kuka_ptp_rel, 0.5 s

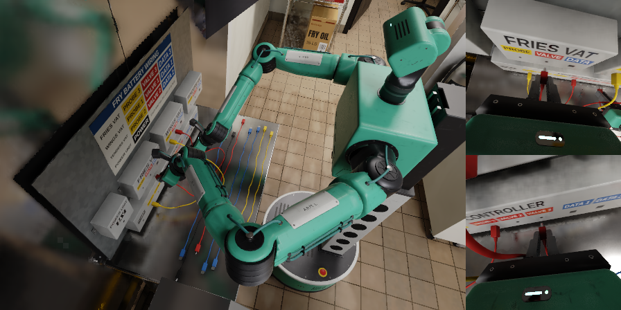R joints 85 8 -117 80 -134 59 -83, 710 21 68, 62 -1 -79, -2 -100 0, 14. L joints 99 49 -114 102 56 -52 68, 712 276 209, 61 -1 -79, -1 -100 0, 14. Torso joints 641. Base. Camera 365 726 1043, 12 -60 -79, -96 -27 5

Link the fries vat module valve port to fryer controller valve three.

R: PTP_REL {A1 -0.51, A2 -0.47, A3 -0.07, A4 -1.82, A5 0.24, A6 -0.94, A7 -0.85}
R: GRIP(0.0)
L: PTP_REL {A1 0.68, A2 -1.01, A3 -1.05, A4 -1.63, A5 1.00, A6 1.08, A7 -0.46}
L: GRIP(0.0)
SET_torso({t1 -1.7})
